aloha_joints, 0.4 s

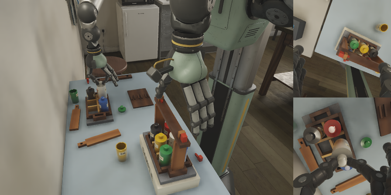R joints 98 50 -116 108 -71 0 -3, 477 -282 166, -4 -1 -100, -86 50 3, 11, tips 0 -15 145, 23 77 146, 0 14 146, -23 78 145. L joints 138 46 -131 122 -71 25 -107, 455 264 364, 0 0 -100, 9 -100 0, 126, tips 0 76 145, 23 -74 147, 0 -74 147, -23 -74 147. Torso joints 835. Base. Camera 717 552 657, -42 -71 -57, -86 51 0
[2.410, 0.812, -2.278, 2.124, -1.247, 0.428, -1.872, 1.00, 0.000, 0.076, 0.145, 0.023, -0.074, 0.147, 0.000, -0.074, 0.147, -0.023, -0.074, 0.147, 1.703, 0.867, -2.025, 1.877, -1.235, 0.005, -0.057, 0.08, 0.000, -0.015, 0.145, 0.023, 0.077, 0.146, 0.000, 0.014, 0.146, -0.023, 0.078, 0.145, 0.835, 0.000, 0.000, 0.000]

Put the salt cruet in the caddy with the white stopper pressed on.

[2.410, 0.812, -2.278, 2.124, -1.247, 0.428, -1.873, 1.00, 0.000, 0.076, 0.145, 0.023, -0.074, 0.147, 0.000, -0.074, 0.147, -0.023, -0.074, 0.147, 1.678, 0.856, -2.030, 1.853, -1.214, -0.012, -0.069, 0.00, 0.000, 0.006, 0.134, 0.023, 0.078, 0.146, 0.000, -0.019, 0.127, -0.023, 0.077, 0.146, 0.835, 0.000, 0.000, 0.000]
